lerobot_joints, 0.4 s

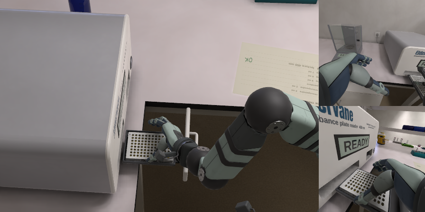R joints 138 -8 15 120 58 11 113, 533 -290 81, 68 -10 -73, 0 -99 14, 81, tips 12 -15 101, 17 93 102, 3 94 103, -10 94 100. L joints 143 27 77 137 65 22 68, 444 4 234, 36 -71 -61, -90 -43 -2, 81, tips 13 10 103, 18 -89 104, 3 -89 105, -11 -90 102. Torso joints 701. Camera 464 431 1284, 4 -57 -82, -100 -7 0
{"right_j1.pos": 138.2, "right_j2.pos": -7.9, "right_j3.pos": 14.7, "right_j4.pos": 119.9, "right_j5.pos": 57.9, "right_j6.pos": 10.6, "right_j7.pos": 113.1, "right_grip.pos": 100, "right_thumb_x.pos": 12.4, "right_thumb_y.pos": -14.6, "right_thumb_z.pos": 101.0, "right_index_x.pos": 17.4, "right_index_y.pos": 93.3, "right_index_z.pos": 101.5, "right_middle_x.pos": 3.5, "right_middle_y.pos": 94.0, "right_middle_z.pos": 103.1, "right_ring_x.pos": -10.5, "right_ring_y.pos": 94.0, "right_ring_z.pos": 99.8, "left_j1.pos": 143.2, "left_j2.pos": 27.0, "left_j3.pos": 76.5, "left_j4.pos": 137.1, "left_j5.pos": 65.1, "left_j6.pos": 21.9, "left_j7.pos": 68.2, "left_grip.pos": 100, "left_thumb_x.pos": 12.6, "left_thumb_y.pos": 10.3, "left_thumb_z.pos": 103.3, "left_index_x.pos": 17.8, "left_index_y.pos": -89.0, "left_index_z.pos": 104.3, "left_middle_x.pos": 3.4, "left_middle_y.pos": -89.5, "left_middle_z.pos": 105.3, "left_ring_x.pos": -10.6, "left_ring_y.pos": -90.1, "left_ring_z.pos": 102.1, "t1.pos": 701.0}

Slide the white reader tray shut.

{"right_j1.pos": 148.7, "right_j2.pos": -5.7, "right_j3.pos": 16.0, "right_j4.pos": 128.9, "right_j5.pos": 60.6, "right_j6.pos": 1.7, "right_j7.pos": 115.9, "right_grip.pos": 100, "right_thumb_x.pos": 12.4, "right_thumb_y.pos": -13.6, "right_thumb_z.pos": 102.0, "right_index_x.pos": 17.3, "right_index_y.pos": 93.3, "right_index_z.pos": 101.5, "right_middle_x.pos": 3.5, "right_middle_y.pos": 92.0, "right_middle_z.pos": 104.1, "right_ring_x.pos": -10.5, "right_ring_y.pos": 93.8, "right_ring_z.pos": 100.0, "left_j1.pos": 143.2, "left_j2.pos": 27.0, "left_j3.pos": 76.5, "left_j4.pos": 137.0, "left_j5.pos": 65.1, "left_j6.pos": 21.9, "left_j7.pos": 68.1, "left_grip.pos": 100, "left_thumb_x.pos": 12.6, "left_thumb_y.pos": 10.3, "left_thumb_z.pos": 103.3, "left_index_x.pos": 17.8, "left_index_y.pos": -89.0, "left_index_z.pos": 104.3, "left_middle_x.pos": 3.4, "left_middle_y.pos": -89.5, "left_middle_z.pos": 105.3, "left_ring_x.pos": -10.6, "left_ring_y.pos": -90.1, "left_ring_z.pos": 102.1, "t1.pos": 700.9}
